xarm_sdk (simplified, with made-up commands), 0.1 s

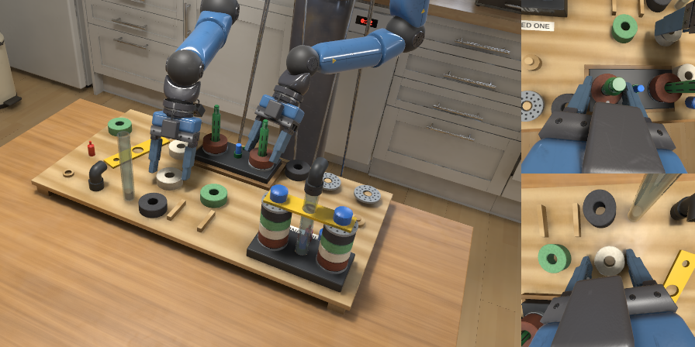R 559 -101 68, 42 7 -91, 17 -99 0, 65. L 419 57 88, 61 -11 -79, -18 -98 0, 57. Base. Camera 1306 383 741, -75 -27 -60, -40 91 8
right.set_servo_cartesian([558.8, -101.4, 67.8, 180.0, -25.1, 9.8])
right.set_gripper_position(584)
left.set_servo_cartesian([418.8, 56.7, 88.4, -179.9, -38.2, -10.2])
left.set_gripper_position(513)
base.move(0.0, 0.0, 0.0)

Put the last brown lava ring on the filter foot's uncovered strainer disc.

right.set_servo_cartesian([558.9, -101.4, 56.5, 180.0, -25.1, 9.8])
left.set_servo_cartesian([418.8, 56.7, 88.7, -179.9, -38.2, -10.2])
left.set_gripper_position(441)
base.move(0.0, 0.2, 0.0)
